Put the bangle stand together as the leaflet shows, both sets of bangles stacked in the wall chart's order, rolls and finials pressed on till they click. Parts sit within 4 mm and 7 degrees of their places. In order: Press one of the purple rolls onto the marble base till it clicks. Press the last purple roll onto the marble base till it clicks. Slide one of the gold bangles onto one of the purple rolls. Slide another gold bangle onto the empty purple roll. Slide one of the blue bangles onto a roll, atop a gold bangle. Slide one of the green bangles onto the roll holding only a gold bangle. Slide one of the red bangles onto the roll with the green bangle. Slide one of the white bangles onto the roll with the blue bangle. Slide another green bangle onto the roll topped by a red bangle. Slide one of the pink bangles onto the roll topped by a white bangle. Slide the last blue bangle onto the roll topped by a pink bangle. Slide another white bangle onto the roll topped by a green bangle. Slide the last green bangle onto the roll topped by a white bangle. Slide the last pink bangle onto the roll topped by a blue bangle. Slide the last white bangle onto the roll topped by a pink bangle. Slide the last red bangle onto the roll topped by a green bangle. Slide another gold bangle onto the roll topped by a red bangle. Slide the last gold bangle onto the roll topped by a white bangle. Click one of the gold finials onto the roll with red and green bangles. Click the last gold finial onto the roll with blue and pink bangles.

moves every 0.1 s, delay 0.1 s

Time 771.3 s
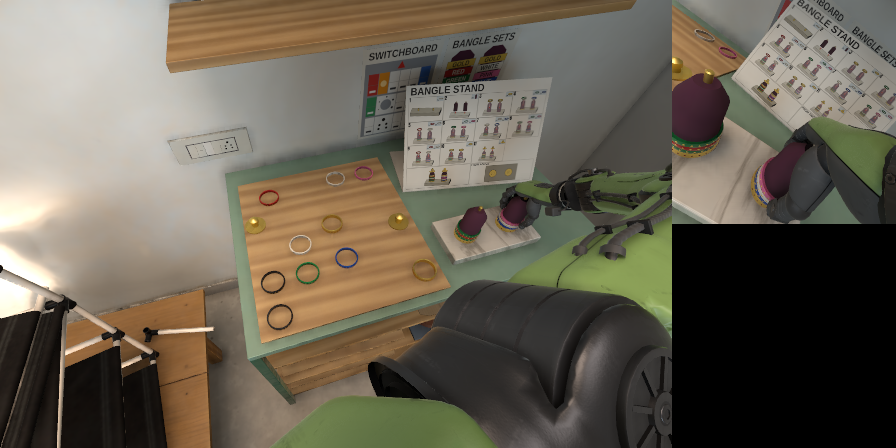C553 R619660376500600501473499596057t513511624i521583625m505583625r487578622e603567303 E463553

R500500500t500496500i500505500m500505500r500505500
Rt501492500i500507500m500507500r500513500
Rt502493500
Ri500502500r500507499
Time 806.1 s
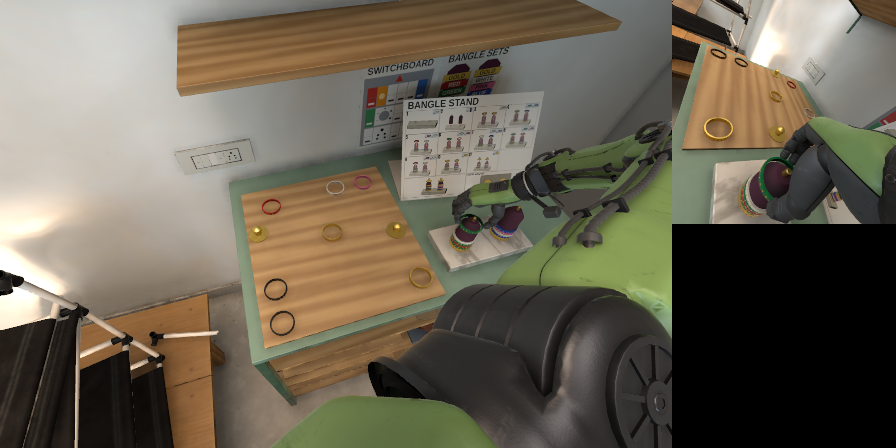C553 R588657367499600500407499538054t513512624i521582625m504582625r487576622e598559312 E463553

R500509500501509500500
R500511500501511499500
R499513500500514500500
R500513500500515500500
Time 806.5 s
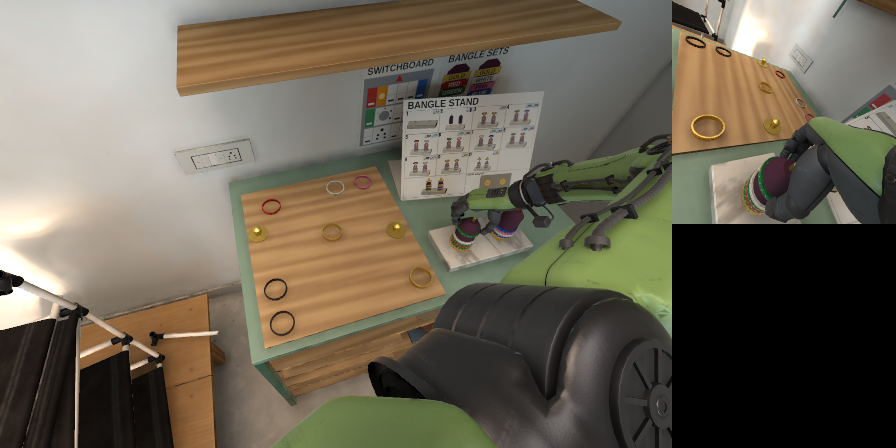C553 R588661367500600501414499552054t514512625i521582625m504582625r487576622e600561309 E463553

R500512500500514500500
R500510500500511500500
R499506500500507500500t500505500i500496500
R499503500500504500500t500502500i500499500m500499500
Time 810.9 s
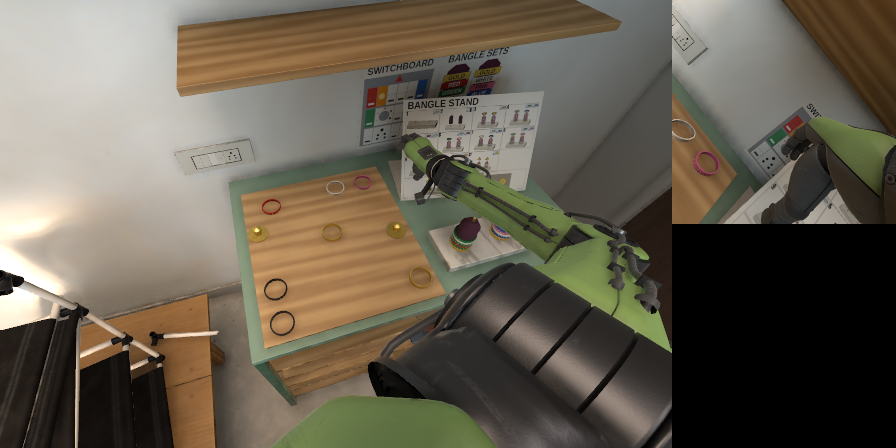C553 R550646411502583556458450576074t515502625i521591626m504591625r487592622e591595303 E463553

R479499520496518505500
R479498520494517504500
R479498520492516504500
R480497519491516505500
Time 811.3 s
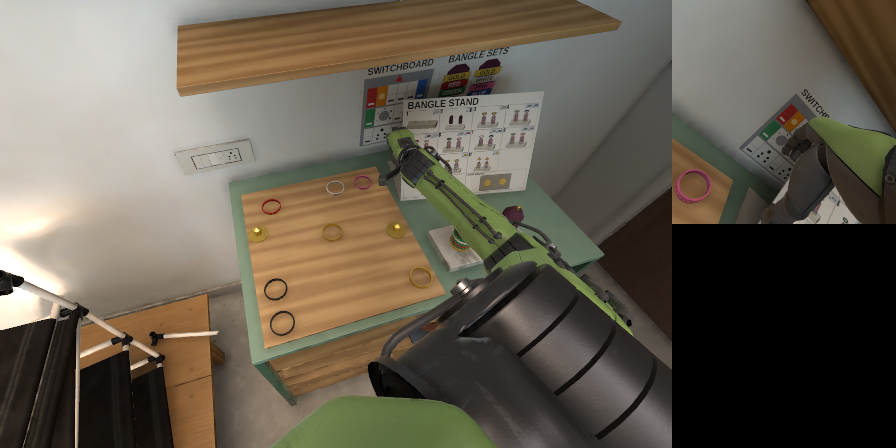C553 R541646419511587548483454587074t515502625i521591626m504591625r487592622e574608307 E463553

R481496518489515506500
R482496516488514506500
R483495515487513506500
R484494513487512506500
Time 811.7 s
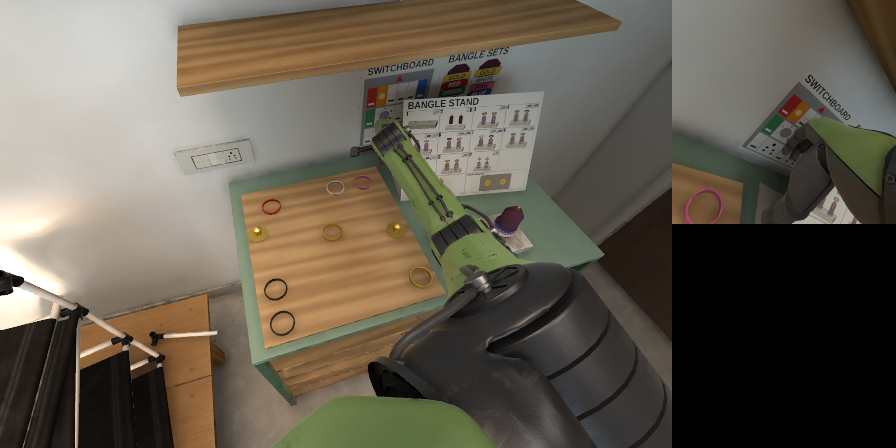C553 R532645426511595530507469595074t515502625i521591626m504591625r487592622e554609318 E463553

R485493511487511507500
R486493508487510507500
R488493506488509506500
R491494503491507505500
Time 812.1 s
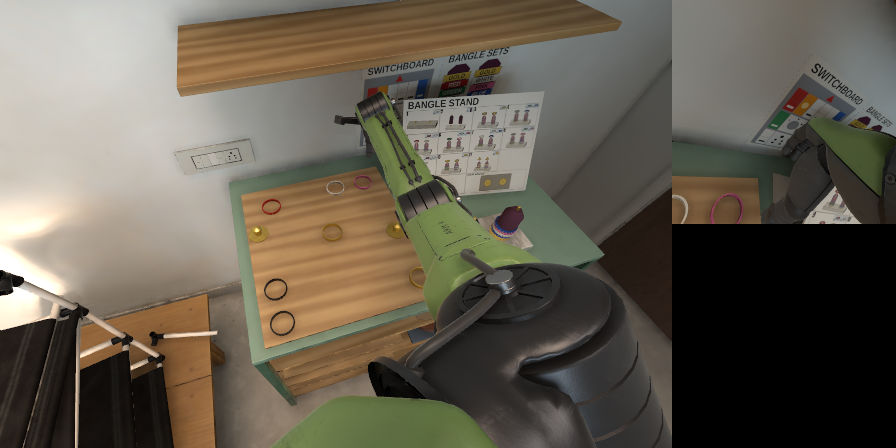C553 R525643430505599509525490596074t515502625i521591626m504591625r487592622e538600329 E463553

R494495501494504503500
R497498500497502502500
R499499500
hold
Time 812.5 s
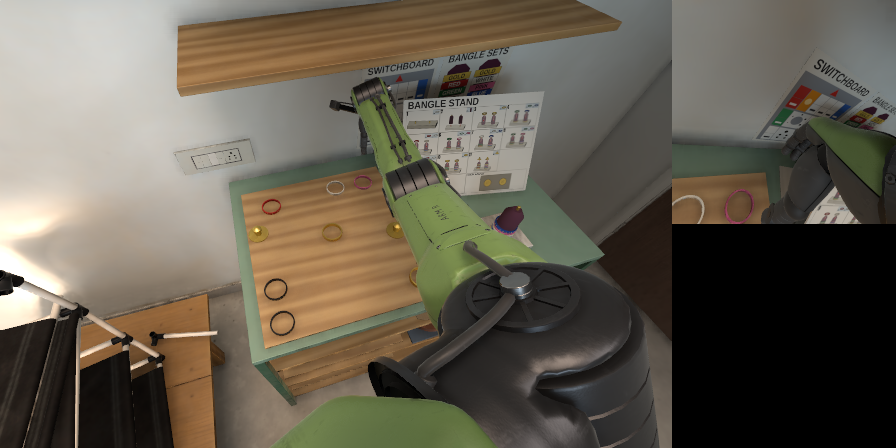C553 R523642430500600501530499595074t515502625i521591626m504591625r487592622e532593334 E463553

hold
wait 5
R500502500
R500507500e500507500
R500514500e500515500
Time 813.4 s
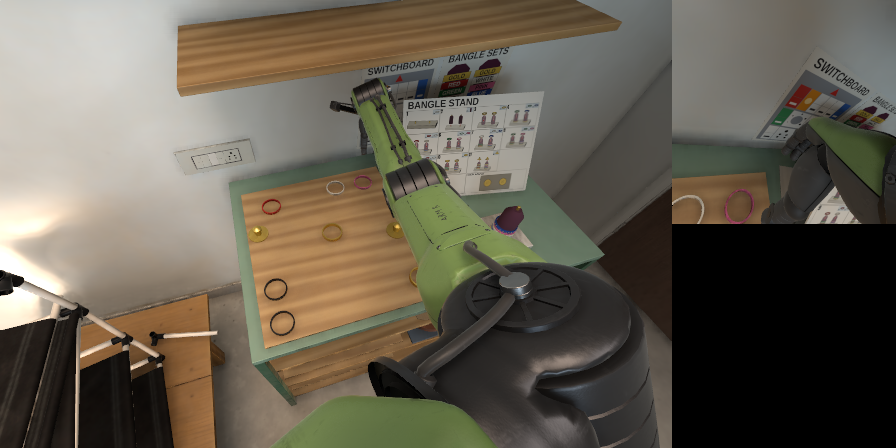C553 R523642430500600501530499595074t515502625i521591626m504591625r487592622e532593334 E463553

R500521500e500520500
R500525500e499520500
R499523500e499519500
R499520500e499519500
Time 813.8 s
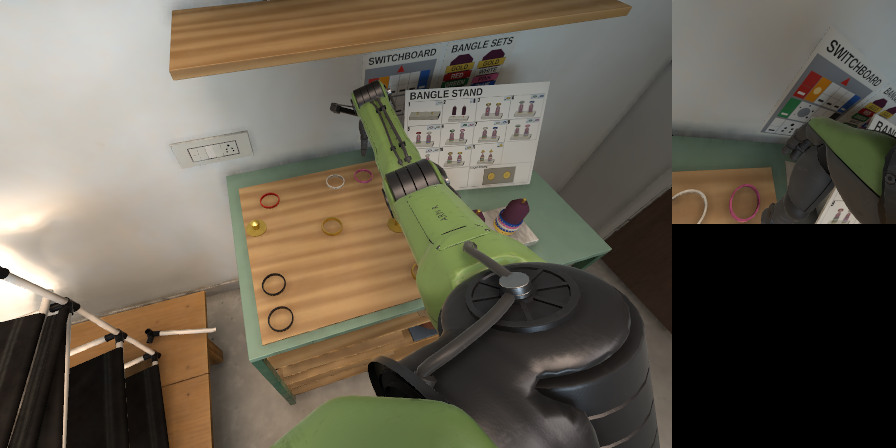C553 R523644430500600501530499595074t515502625i521591626m504591625r487592622e532592333 E463553

R500519500e500520500
R500519500e500521500
R500520500e500521500
R500521500e500521500
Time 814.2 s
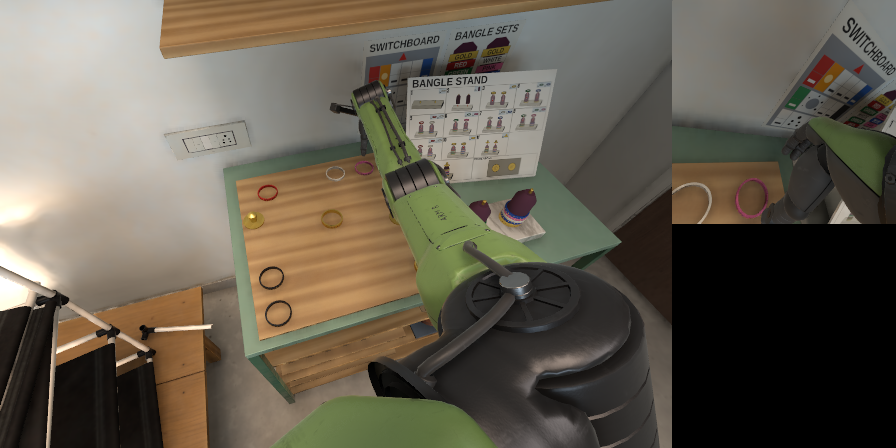C553 R523643430500600501530499595074t515502625i521591626m504591625r487592622e532592334 E463553

R500520500e500521500
R500521500e500521500
R500519500e500521500
R500514500e501520500
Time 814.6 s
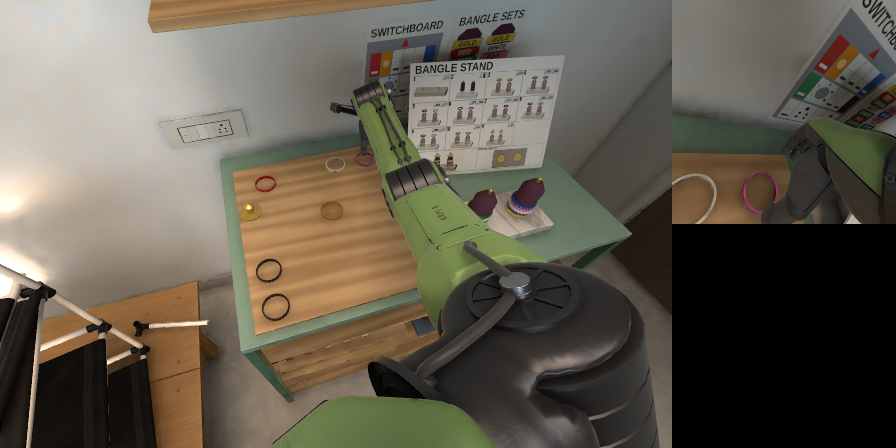C553 R523643430500600501530499595074t515502625i521591626m504591625r487592622e532592334 E463553

R500506500e501511500
hold
hold
hold
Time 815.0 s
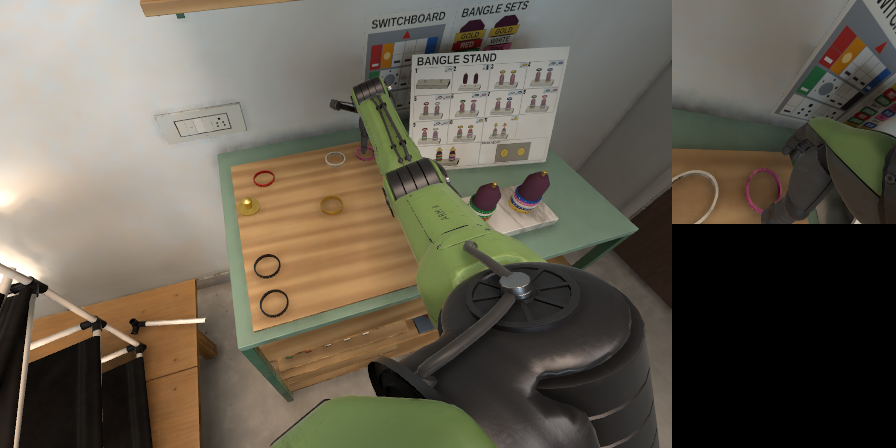C553 R523641430500600501530499595074t515502625i521591626m504591625r487592622e533593334 E463553

hold
R499508499500499500500t500501500i500498500m500497500r500497500
R498516499499498500500i500499500m500499500
R499521499499498500500t500506500i500497500m500498500
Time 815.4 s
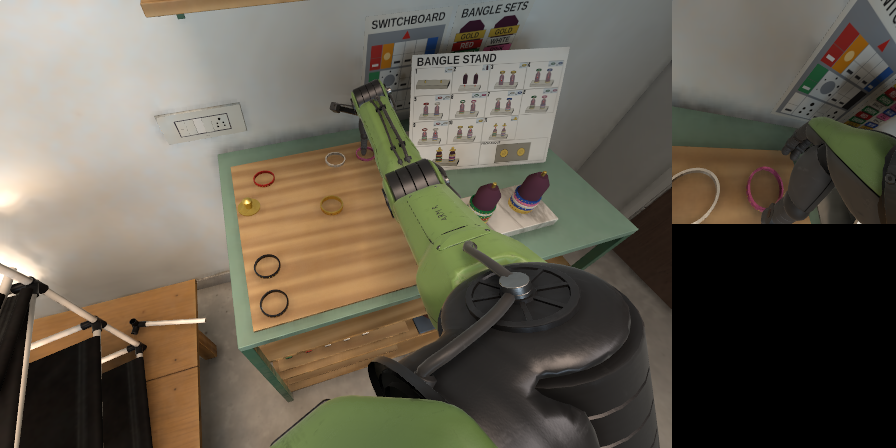C553 R523644430500600501529499596072t515502625i521590626m504590625r487590622e532593334 E463553

R499522500500497500500i500494500m500495500r500495500
R500519500t500510500i500489500m500488500r500489500
R500512500500498500500t500501500i500499500m500497500r500494500
R500506500t500504500i500498500m500499500r500495500
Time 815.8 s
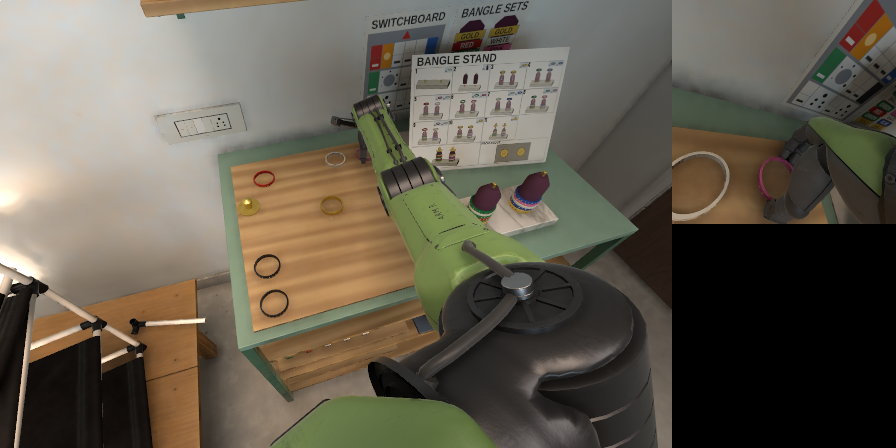C553 R523652430500600500526500597057t515510625i521582626m504581625r487582622e530592334 E463553

Rt501507500i500498500m500501500
Rt501508500i500496500m500499500r500497500
Rm500498500
R500504499i500496500
R501499499501501500500r500499500
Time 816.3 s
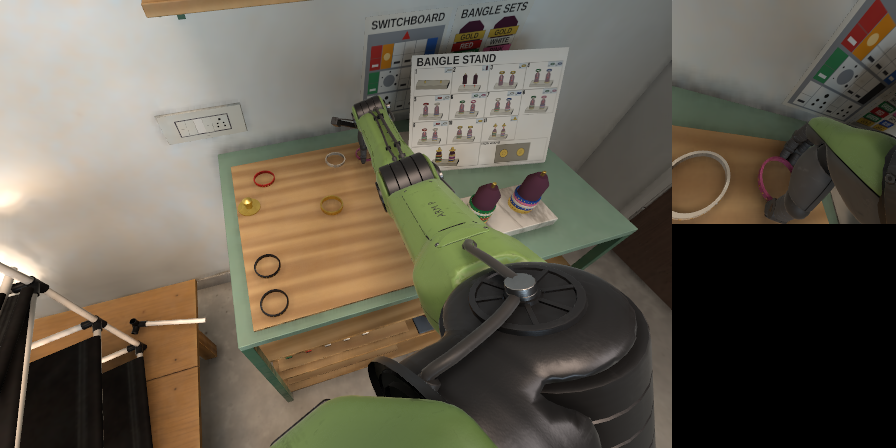C553 R522652431500600500525500597056t514510625i521582626m504582625r487578622e529591335 E463553

R501493499501502500500t501508500m500498500r500499500
R502483499500502499500t501507499i500495499r500498500
R502474497501503499500
R505471493502502498500
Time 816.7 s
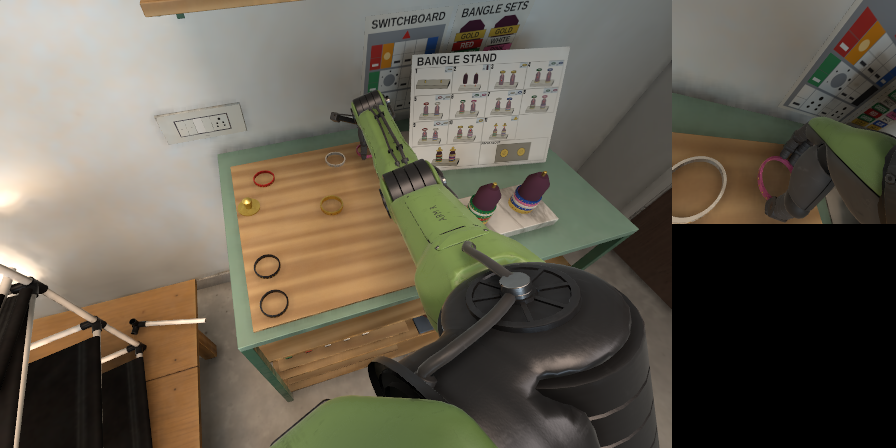C553 R523647430501600501528499596054t515512625i521582625m504581625r487577622e531593333 E463553

R509473489503501496500
R512477484505499494500
R515481480506498493500
R518484476507497492500
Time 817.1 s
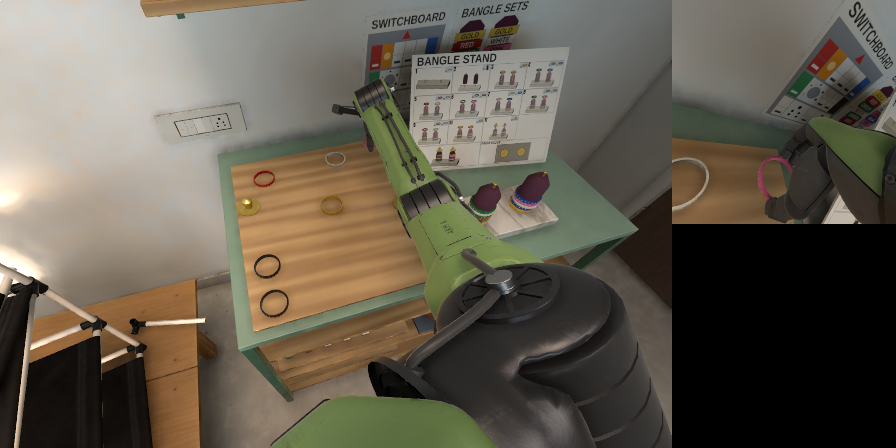C553 R527636424508599507528491596054t515512624i521582625m504581625r487576622e540600329 E463553

R522485474509497491500
R529489474510496490500
R537493477511495489500
R544498484510495488500
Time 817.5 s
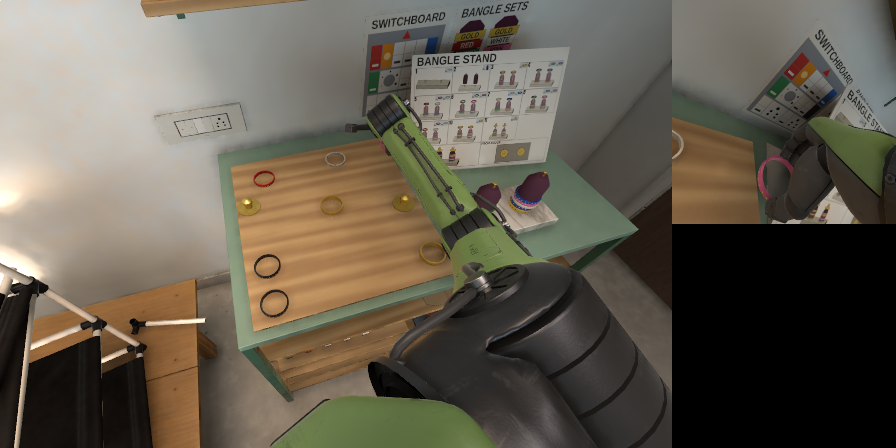C553 R539630414521595522520474594054t515512624i521582625m504581625r487576622e558606319 E463553

R549501490509494489500
R551504496508494490500
R552505500506493491500
R552505503504493492500
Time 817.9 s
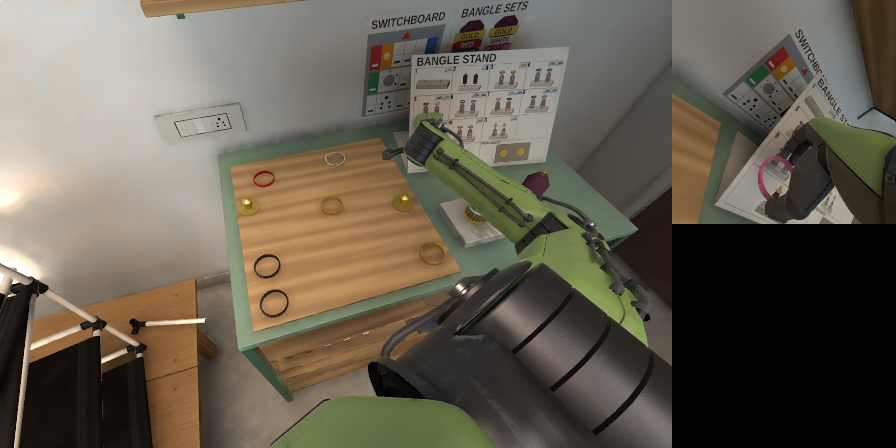C553 R561631411533587537507459591054t515512624i521582625m504581625r487576622e583597309 E463553

R553504504502492494500
R553502505500492495500
R552500506497491495500
R549500508494490496500t499507500m500498499
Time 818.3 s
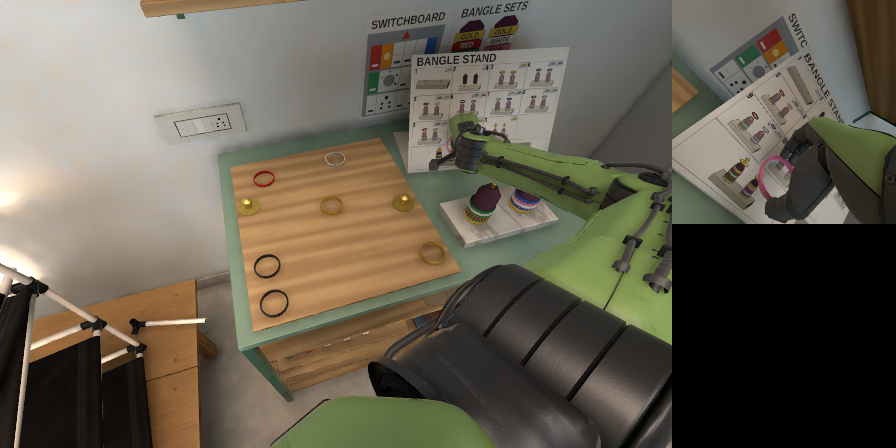C553 R584631414536583543491457590054t515512624i521582625m504581625r487576622e597575308 E463553

R545498509491488497500
R537496507490486499500
R528494503489485501500
R522492498489485503500
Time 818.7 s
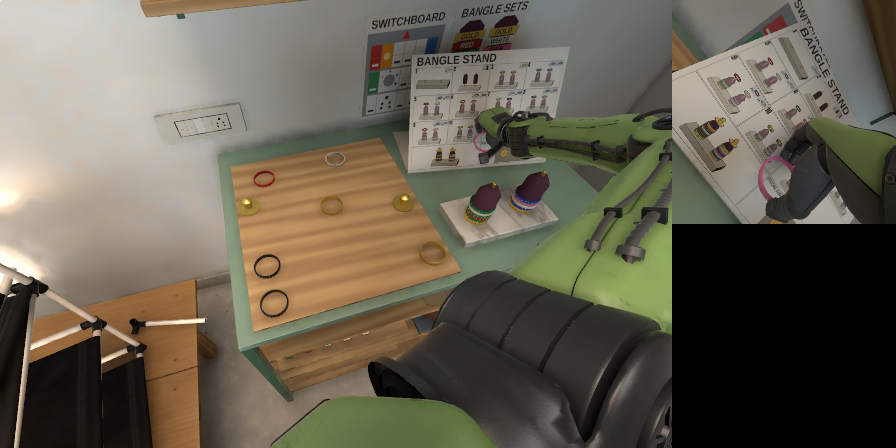C553 R602631417531587539473469591054t514512625i521581625m504581625r487576622e597558313 E463553

R518490494490485503500
R515488489491484503500t501508499
R514486485491484503500
R512484481490484503500
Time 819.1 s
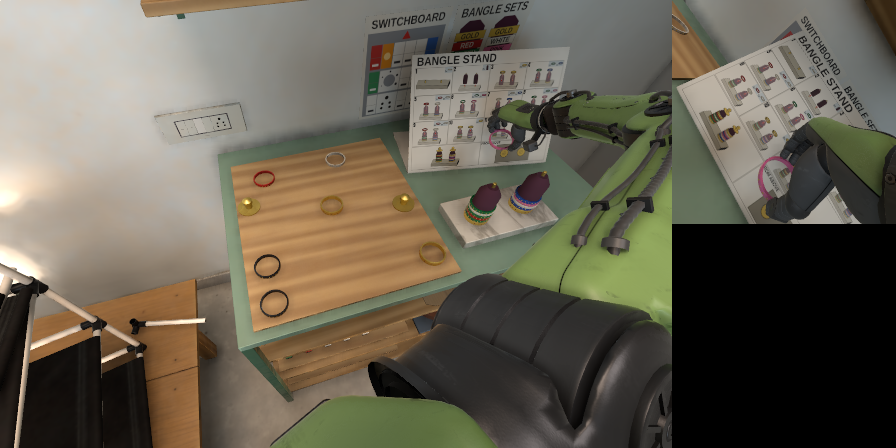C553 R610626413518593532453480586054t514512624i521582625m504581625r487576622e595554316 E463553

R511482477490484503500
R510481474490484503500
R509481470490484503500
R507481467490484503500
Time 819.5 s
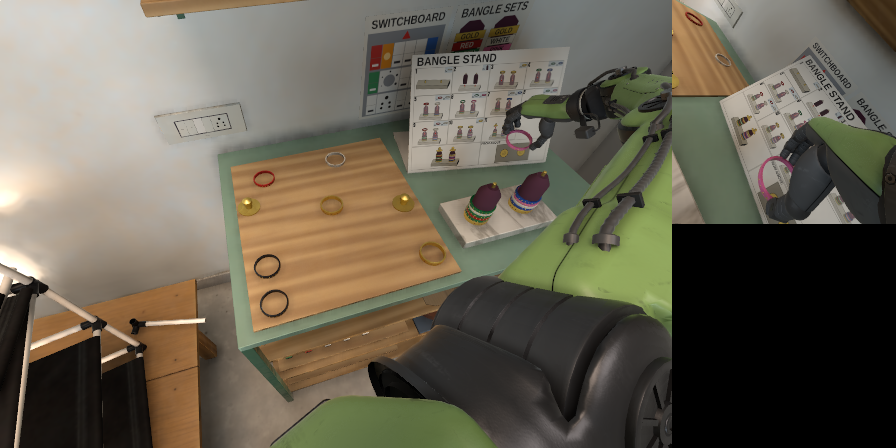C553 R614618403508597521434489575054t514512624i521582625m504581625r487576622e594553317 E463553

R507482464490483502500
R506487462490484502500
R505493460490485502500t502507500
R505508465491490502500
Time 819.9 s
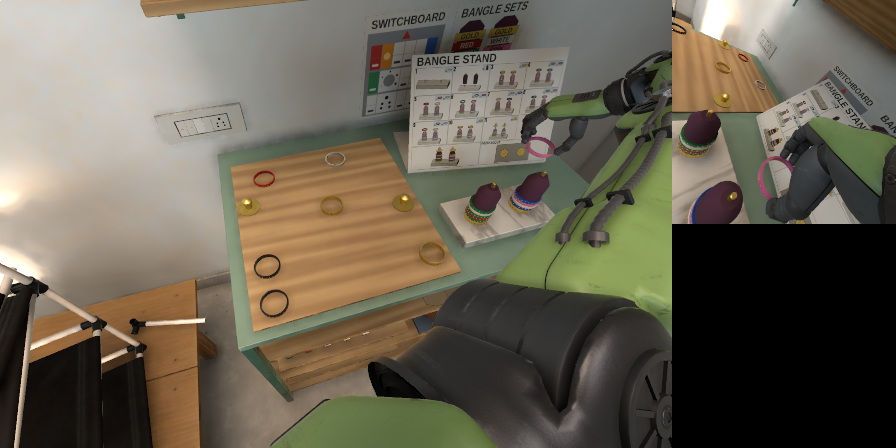C553 R618612387502600509419496558054t514512624i521582625m504581625r487576622e594553317 E463553

R504521472493495502500
R501525483495500502500
R500520494498502501500
R499511499499502500500
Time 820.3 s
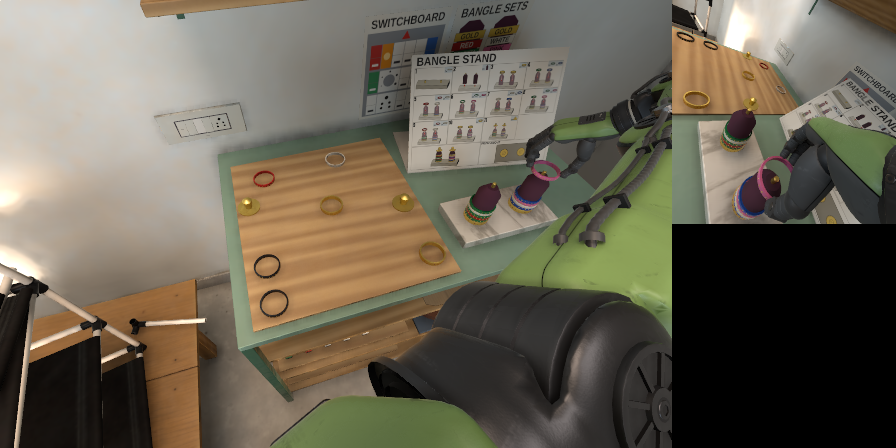C553 R619620377499600500415499553054t515512624i521582625m504581625r487576622e596556315 E463553

hold
R500500501
Re500501500
Rt499507499e501497499
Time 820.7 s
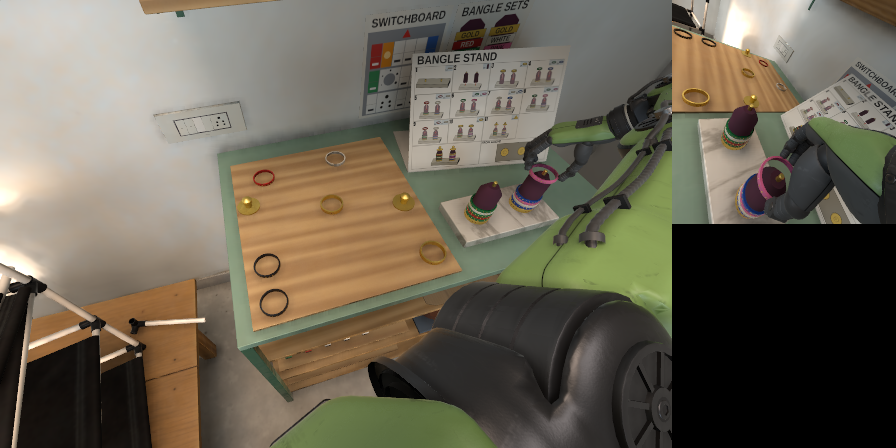C553 R619620377499600500416499554054t515512624i521582625m504581625r487576622e596556315 E463553

Re501494498
R499500499501500500500e502494498
hold
hold
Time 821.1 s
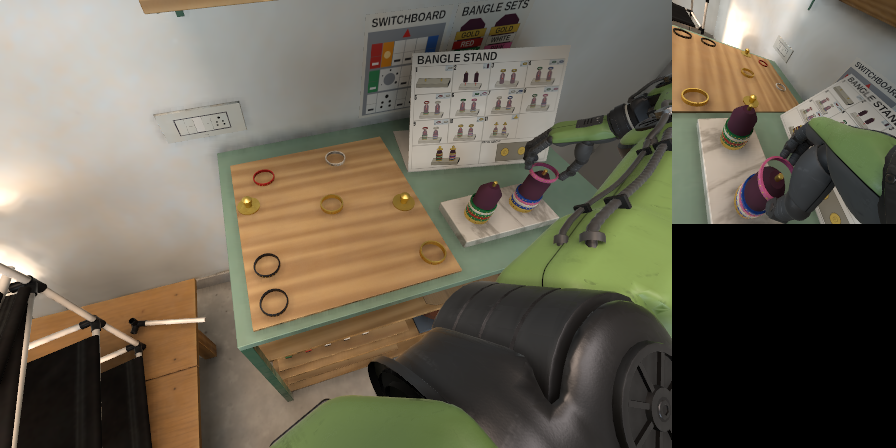C553 R619621377499600500416499554054t514512624i521582625m504581625r487576622e596557315 E463553

R500505500500501500500
R500508500500502500500
R500509499500502500500
R500509499500502500500
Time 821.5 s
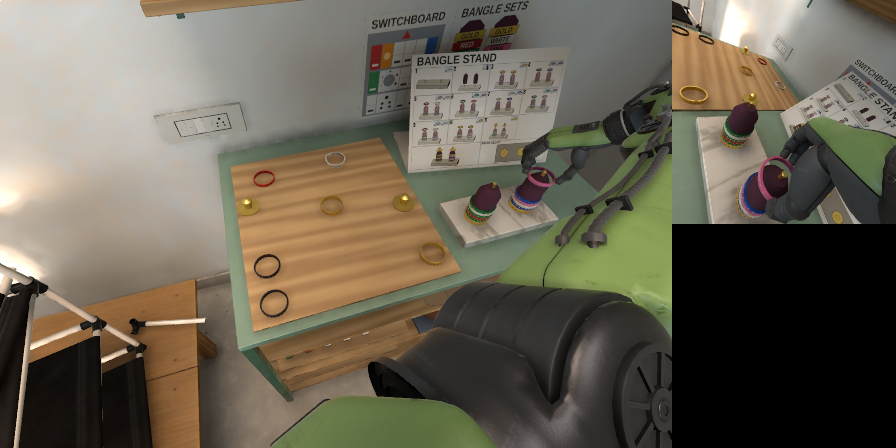C553 R619624377499600500417499556054t514512624i521582625m504581625r487576622e597557314 E463553

R500509500500503500500
R500509500500503500500
R500509500500503500500
R500510500500504500500
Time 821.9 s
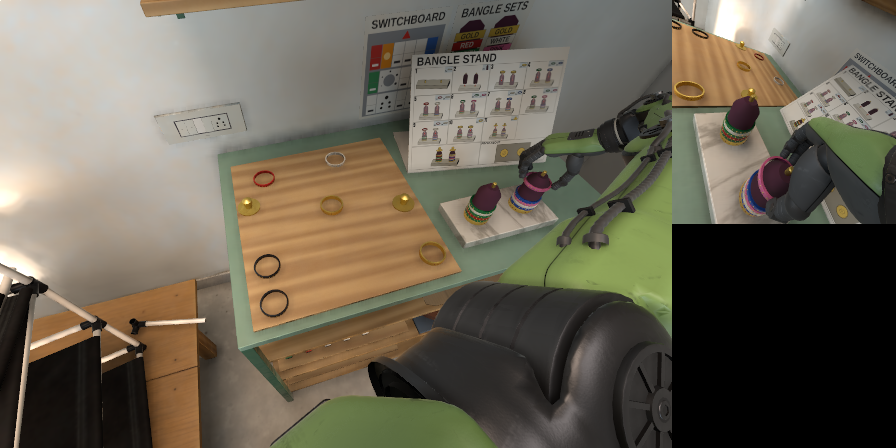C553 R619628377499600500419499559054t514512624i521582625m504581625r487576622e597558313 E463553

R500513500500505500500t501507500i499495500
R500515500500505500500
R500514500500505500500
R500511500500505500500t501506500i500496500
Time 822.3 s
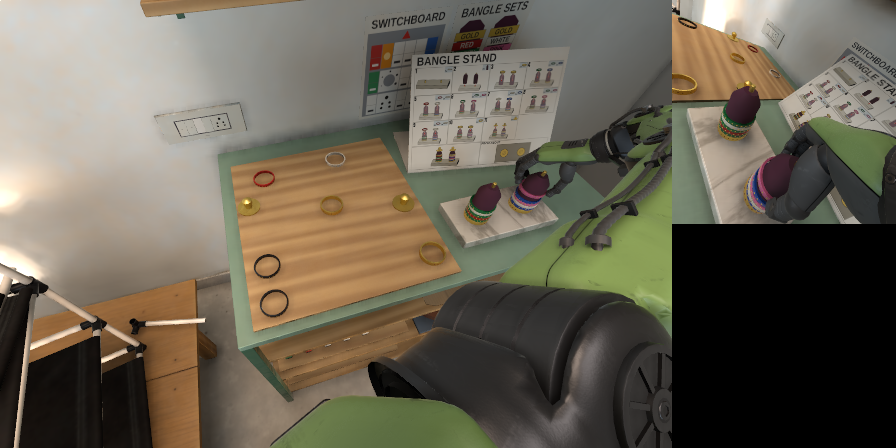C553 R619634377499600500424499565054t514512624i521582625m504581625r487576622e598559311 E463553

R500506500t500502500i500499500m500499500
R500502500t500499500i500501500m500501500r500501500
Rt500498500i500502500m500502500r500503500
Rt500497500i500503500m500504500r500504500
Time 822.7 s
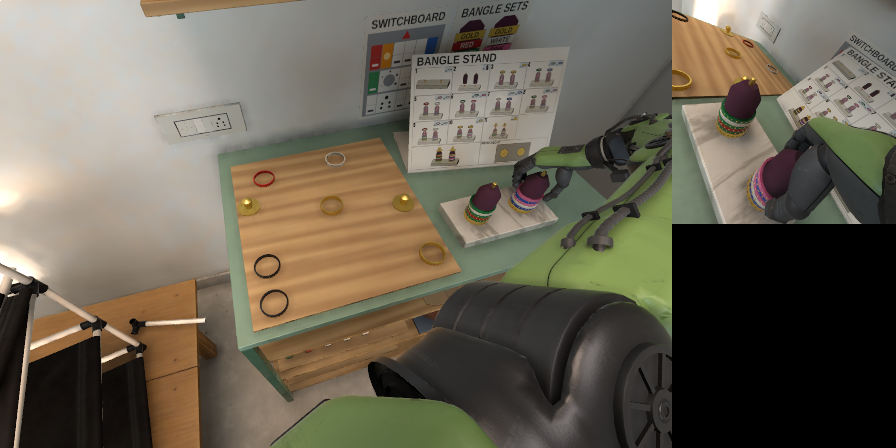C553 R619636376499600500426499568057t514511624i521583625m504582625r487577622e599560310 E463553

Rt500496500i500504500m500505500r500505500
Rt500492500i500507500m500508500r500513500
hold
hold
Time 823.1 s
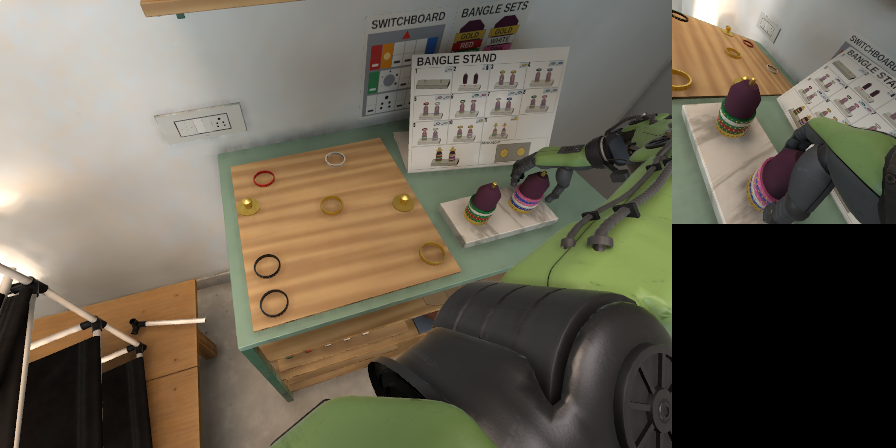C553 R619636376499600500426499568070t514504624i521589625m504589625r487587622e599560310 E463553

Rt501499500
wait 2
R500490501500497500500
R500478501500493500500
R500465501500488500500
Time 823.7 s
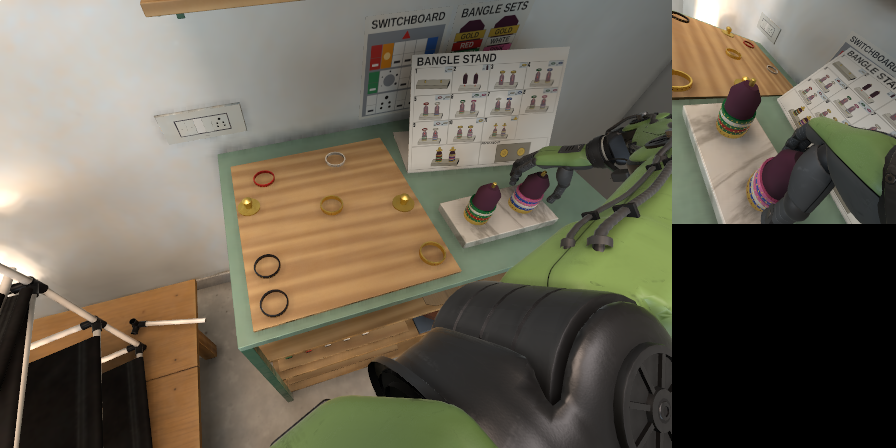C553 R619635377499600500425499566074t515502624i521591625m504591625r487592622e599560311 E463553

R500455501500486500500
R499450506501489499500
R498453513503495498500
R498469525506504497500
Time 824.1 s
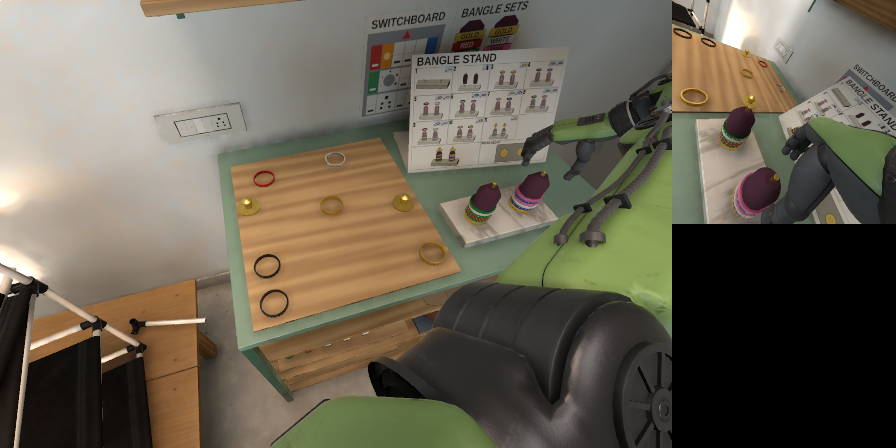C553 R619617378500600502415499553074t515502624i521591625m504591625r487592622e595556316 E463553

R499489535508511496500
R498506539510515496500
R497515539510517496500
R496520537510517496500
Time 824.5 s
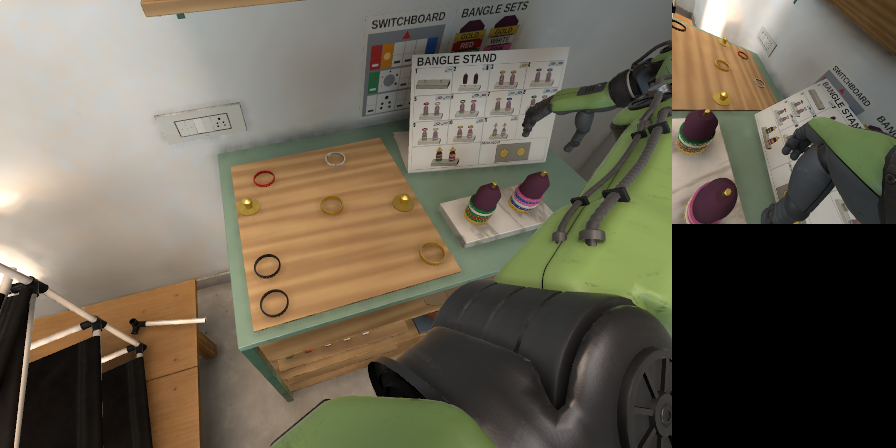C553 R619610392506599512422497563074t515502624i521591625m504591625r487592622e593552318 E463553

R494523534510517496500
R491525530510517497500
R489525526511517497500
R487524522511516497500
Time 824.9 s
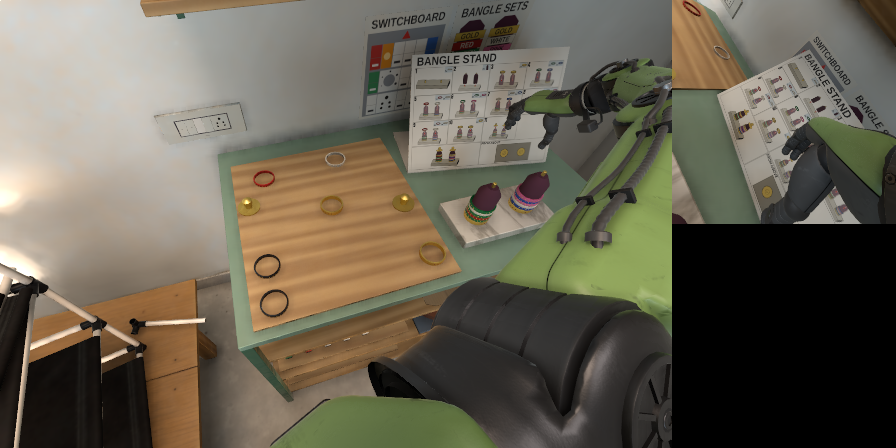C553 R616619407516596523440491579074t515502624i521591625m504591625r487592622e593552318 E463553

R484521518511516497500
R481517515512516497500
R478513511513516497500
R474509505512515497500
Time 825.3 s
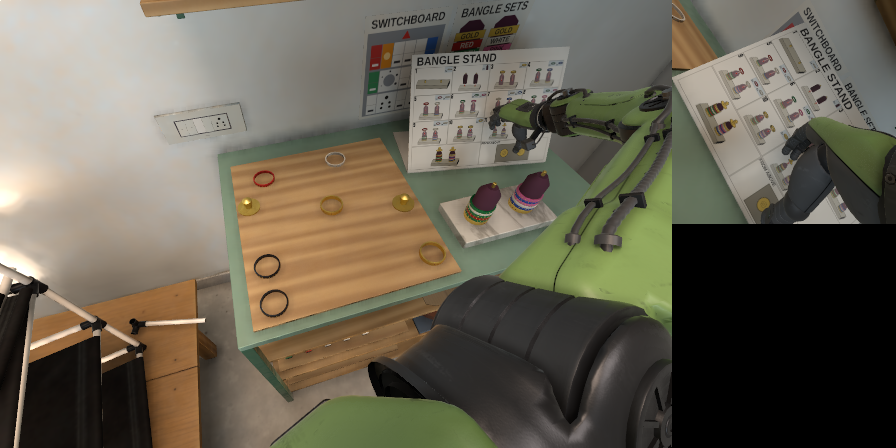C553 R610627415527591533460480589074t515502624i521591625m504591625r487592622e594553317 E463553

R470505501512514498500
R463500496512513500500
R456497494511512501500
R451495493509511502500
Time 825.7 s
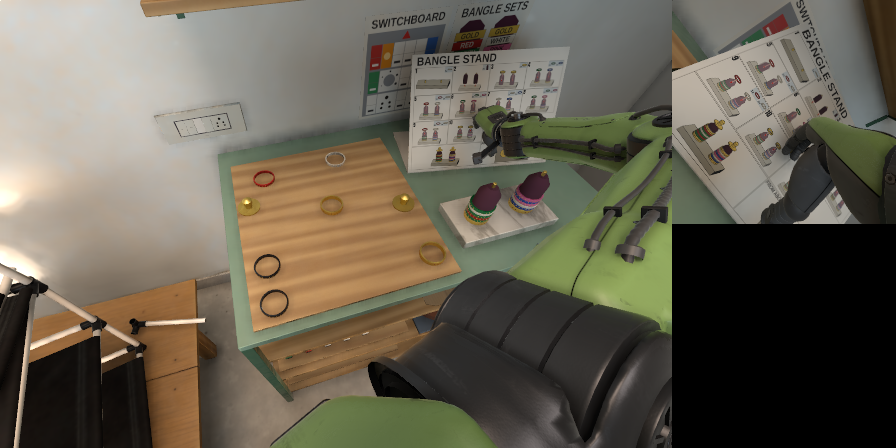C553 R597630417537583541479464591074t515502624i521591625m504591625r487592622e597558313 E463553

R447494493506509504500
R445494495503508506500
R444493497501507507500
R445493498498505507500
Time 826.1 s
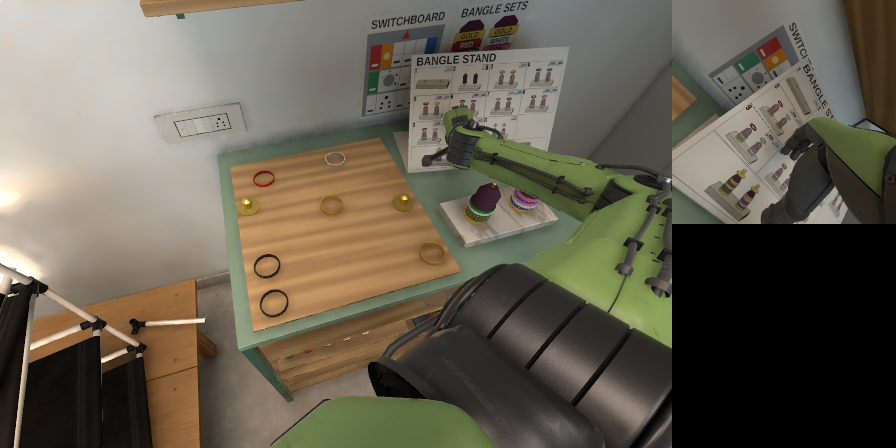C553 R575627414538582543494455589074t515502624i521591625m504591625r487592622e595580308 E463553

R446493499496504508500
R446495502494504509500
R446497506493503510500
R446501509491501510500
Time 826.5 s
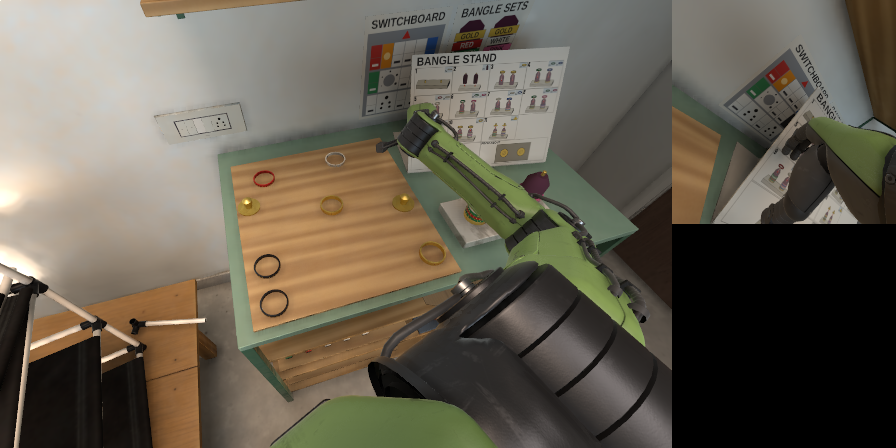C553 R551625413531588536506460592074t515502624i521591625m504591625r487592622e577600312 E463553

R447504511490500510500
R448506514489500510500
R448509515489499510500
R449513515489499510500
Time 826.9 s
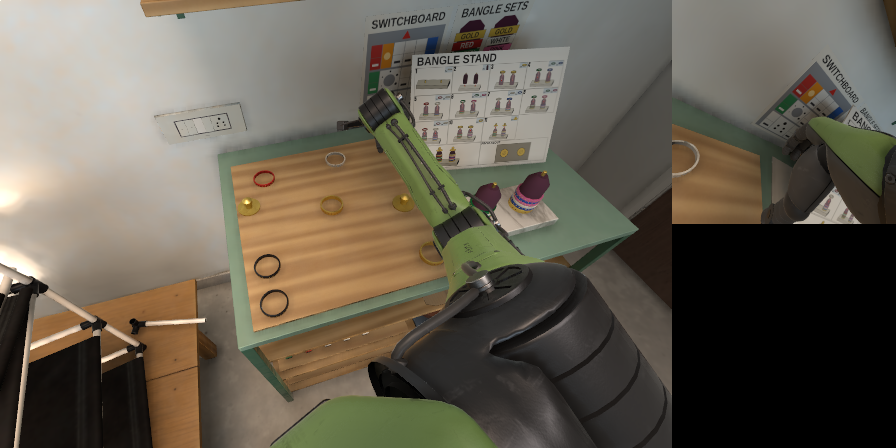C553 R527627417517596521512476596074t515502624i521591625m504591625r487592622e551607321 E463553

R451518514489498509500
R457524512490498508500
R466528509493498506500
R480526505496498504500
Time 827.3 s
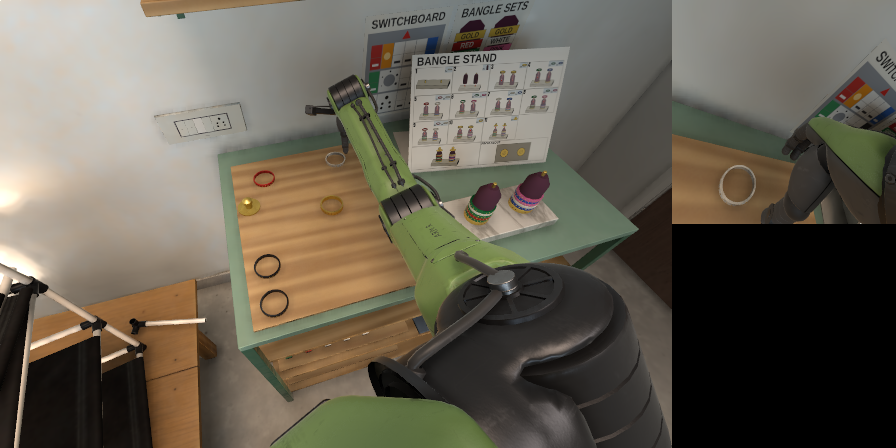C553 R506635422504600505512495599074t515502624i521591625m504591625r487592622e530601328 E463553

R491521502
R498512501500499501500
R500505500
hold
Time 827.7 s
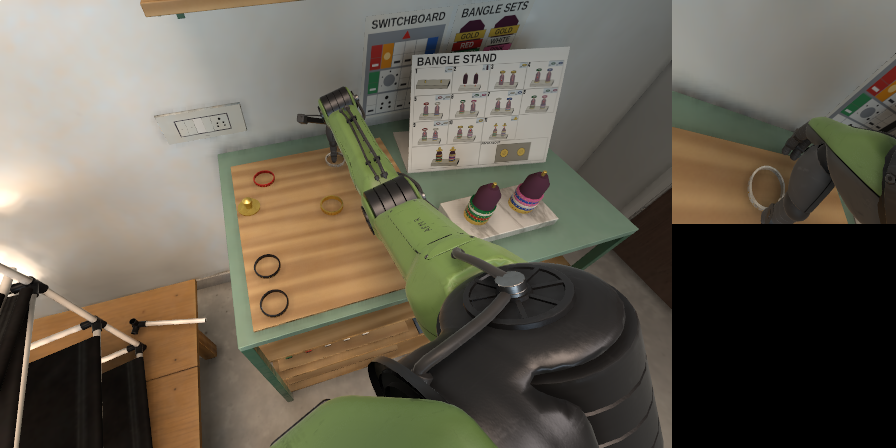C553 R500644424500600501510499600074t515502624i521591625m504591625r487592622e524599330 E463553

hold
R500505499t500503500i500497500m500497501r500497500
R500511499t500504500i500498500m500498500
R499516499500499500500t500503500i500498500m500498500r500498500
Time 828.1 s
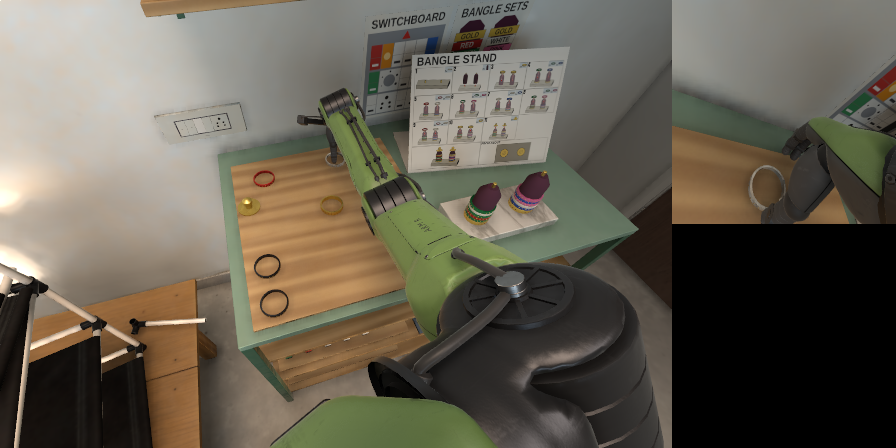C553 R500645424500600501510499600073t515503624i521590625m504590625r487591622e524599330 E463553

R499516500500498500500t500504500i500498500m500499500r500494500
R500514500i500497500m500497500r500497500
R500510500t500510500i500489500m500489500r500495500
R500505500t500503500i500498500m500499500r500496500
